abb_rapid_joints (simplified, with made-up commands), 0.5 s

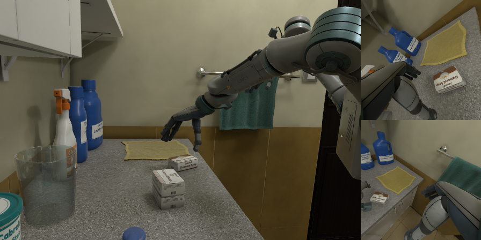R joints 140 40 87 118 61 123 -95, 414 -42 289, 15 34 -93, 72 -68 -13, 93, tips 15 -10 122, 21 103 119, 4 105 123, -13 105 119, -28 101 98. L joints 139 40 41 107 66 51 -139, 610 156 105, 13 14 -98, -97 23 -10, 93, tips 15 7 122, 21 -101 120, 4 -102 123, -13 -103 119, -28 -99 100. Torso joints 783. Camera 317 908 321, 37 -91 -17, -93 -38 4
T_ROB_R: MoveAbsJ [140.0,39.6,87.4,117.7,60.6,122.6,-95.4], v10, fine, tool0;
T_ROB_R: g_MoveTo 93.1;
T_ROB_R: Set_thumb [14.8,-9.7,122.0];
T_ROB_R: Set_index [21.3,103.4,119.1];
T_ROB_R: Set_middle [3.9,105.1,122.9];
T_ROB_R: Set_ring [-12.6,105.4,119.5];
T_ROB_R: Set_little [-28.4,101.5,98.4];
T_ROB_L: MoveAbsJ [138.6,40.0,40.9,106.9,65.6,50.9,-139.3], v10, fine, tool0;
T_ROB_L: g_MoveTo 93.1;
T_ROB_L: Set_thumb [15.3,6.8,122.1];
T_ROB_L: Set_index [21.3,-101.0,119.9];
T_ROB_L: Set_middle [3.7,-101.9,123.1];
T_ROB_L: Set_ring [-12.9,-102.8,119.4];
T_ROB_L: Set_little [-27.8,-99.3,99.7];
Set_torso [782.7];

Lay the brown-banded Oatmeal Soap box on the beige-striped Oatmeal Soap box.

T_ROB_R: MoveAbsJ [140.0,39.5,87.5,117.7,60.6,122.5,-95.4], v10, fine, tool0;
T_ROB_L: MoveAbsJ [133.9,33.0,42.4,106.0,59.0,43.8,-140.1], v150, fine, tool0;
T_ROB_L: Set_thumb [15.2,6.6,122.1];
T_ROB_L: Set_index [21.2,-101.2,119.8];
T_ROB_L: Set_middle [3.7,-102.0,123.0];
T_ROB_L: Set_ring [-12.8,-102.8,119.4];
T_ROB_L: Set_little [-27.8,-99.2,99.2];
